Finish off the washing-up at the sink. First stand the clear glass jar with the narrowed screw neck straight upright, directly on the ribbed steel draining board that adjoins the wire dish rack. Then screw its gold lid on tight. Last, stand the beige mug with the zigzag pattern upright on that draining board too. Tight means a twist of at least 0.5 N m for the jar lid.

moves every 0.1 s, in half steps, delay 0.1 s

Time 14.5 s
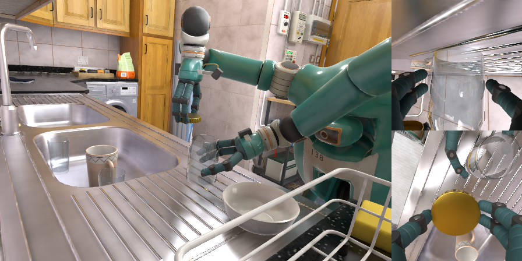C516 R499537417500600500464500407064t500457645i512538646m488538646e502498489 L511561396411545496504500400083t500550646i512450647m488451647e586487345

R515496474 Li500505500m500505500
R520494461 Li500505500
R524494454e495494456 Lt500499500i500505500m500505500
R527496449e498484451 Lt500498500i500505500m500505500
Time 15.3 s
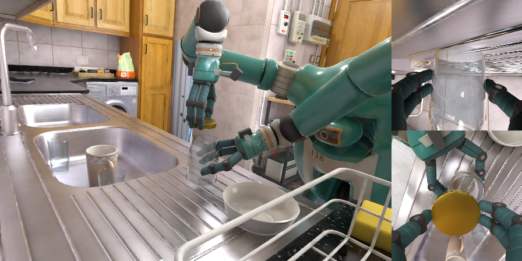C516 R508536400500600501464501407064t500457645i512538646m488538646e500497472 L511560396411545496504500400072t500547646i512460647m488458647e586487345

R514518476 Lt500477497i500515498m500517498
R509514484 Lt500475496i500518497m500518497
R505510491 Lt500474496i500520497m500520497
Lt500475496m500521497
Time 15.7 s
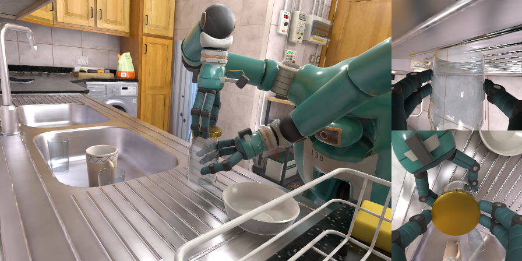C516 R510540395500600501464500407064t500457645i512538646m488538646e500498467 L511561396411545496504500400067t500544645i512460647m488459647e586487345

hold
R500500500
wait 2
R497506498
R495512497
R497514498
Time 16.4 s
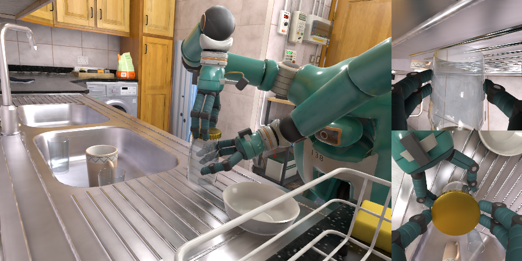C516 R510541394500600500464500407064t500457645i512538646m488538646e500499466 L511561396411545496504500400067t500544645i512460647m488459647e586487345

R498516499
R500516500
R500514500
R500508500
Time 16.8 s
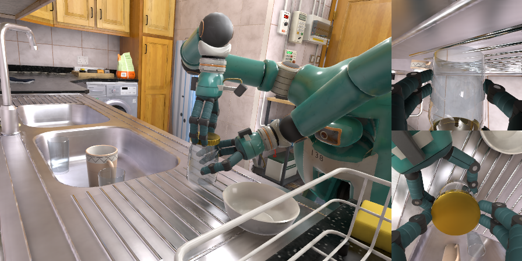C516 R510544394500600500464500407064t500457645i512538646m488538646e500501466 L511561396411545496504500400067t500544645i512460647m488459647e586487345

hold
hold
R498504499500518500500
R497504501500542500500
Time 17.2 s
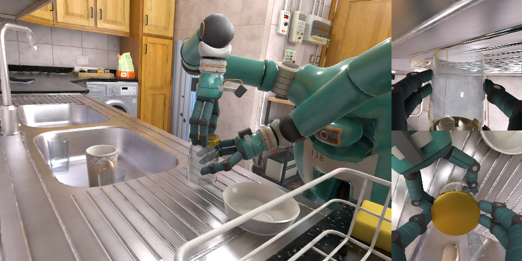C516 R510544394500600500462500407064t500457645i512538646m488538646e500501467 L511561396411545496504500400067t500544645i512460647m488459647e586487345

R499504502501566498500
R499504502501586498500
R498504503500600500500
R498504503500610500500e500490507
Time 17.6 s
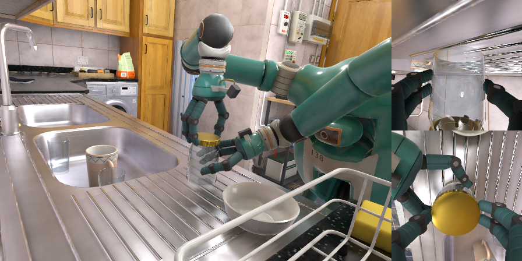C516 R510544394500600500421500439064t500457645i512538646m488538646e500501467 L511561396411545497504500400067t500544645i512460647m488459647e586487345

R498504503501614498500
R500504504501614498500
R500504504501614498500
R500504504500614500500
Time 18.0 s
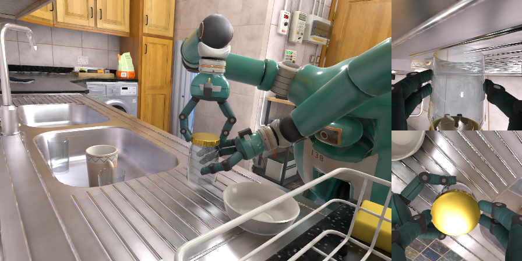C516 R510545395500600500401500517064t500457645i512538646m488538646e500499468 L511561396411545497504500400067t500544645i512460647m488459647e586487345

R502504504500614500500e500492507
R502504504499614497500
R502504504499614497500
R503504502500614500500
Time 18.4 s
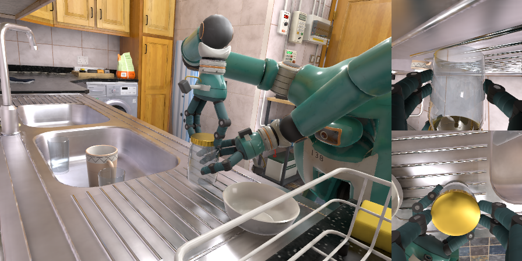C516 R510545395500600500447500585064t500457645i512538646m488538646e500497469 L511561396411545497504500400067t500544645i512460647m488459647e586487345

R504506500500614500500e501488505
R504506500498614499500
R503504499499614497500
R503506499499614497500
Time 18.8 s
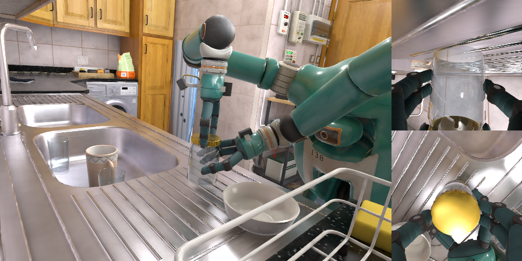C516 R511545395499600500527500596064t500457645i512538646m488538646e501495469 L511560396411545496504500400067t500544645i512460647m488459647e586486345

R504506498498614499500
R504504498500614500500
R502504497500614500500e503486499
R502506497500612500500
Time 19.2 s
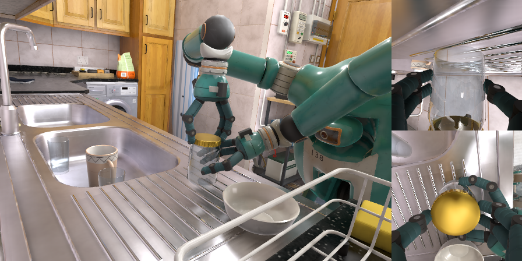C516 R511545395500600500590500544064t500457645i512538646m488538646e501494468 L511560396411545496504500400067t500544645i512460647m488459647e586486345

R501506498498602499500
R499504497498590499500
R499504497500574500500
R499504497500560500500
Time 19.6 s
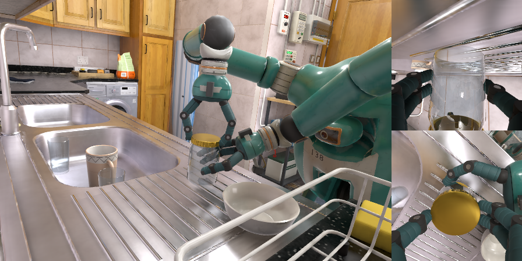C516 R511545394500600500597500476063t500457645i512538646m488537646e501492469 L511561396411545497503500400067t500544645i512461647m488459647e586486345

R501504498500548500500
R502504501500538500500
R502504501500528500500
R500504500501522498500
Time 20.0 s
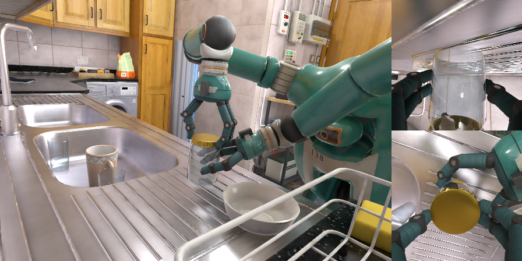C516 R511545394499600500586501450063t500457645i512538646m488537646e501492468 L511560396411545499502500400067t500544645i512461646m488459647e586486344

R500504500501516498500
hold
hold
R502504501500502500500t500519497i500485498m500487498 Lt500481497i500515498m500515498
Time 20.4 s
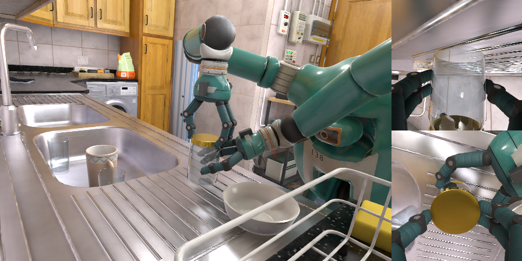C516 R511545394499600500584501445063t500457645i512538646m488537646e501492468 L511560396411545499501500400067t500545645i512461646m488459647e586486344

R502504501500496500500t500507500i500495500m500495500 Lt500493500i500505500m500505500
Rt500499500i500501500m500501500 Lt500501500i500499500m500499500
Rt500498500i500502500m500502500 Lt500502500i500498500m500498500
Rt500498500i500503500m500504500 Lt500503500i500497500m500498500
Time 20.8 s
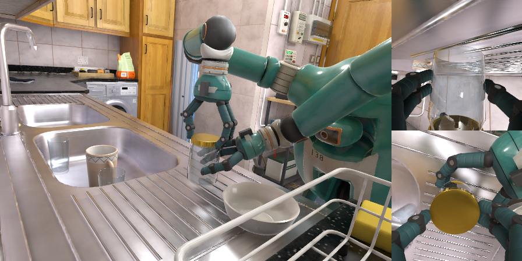C516 R511545394499600500586501448067t500454645i512539646m488538647e501492468 L511560396411545498503500400071t500546646i512459646m488457647e586486344

Rt500497500i500504500m500504500 Lt500504500i500497500m500497500
Rt500490500i500512500m500513500 Lt500511500i500486500m500488500
Rt500491500 Lt500511500i500485500m500486500
Rt500497500
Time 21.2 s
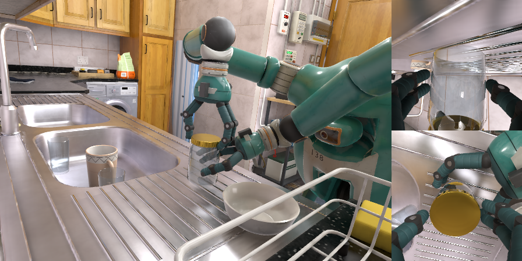C516 R511546394499600500585501447082t500447646i512547647m488547647e501492468 L511560396411545496504500400087t500554646i512450647m488450647e586486345

hold
hold
R497498501
hold
hold
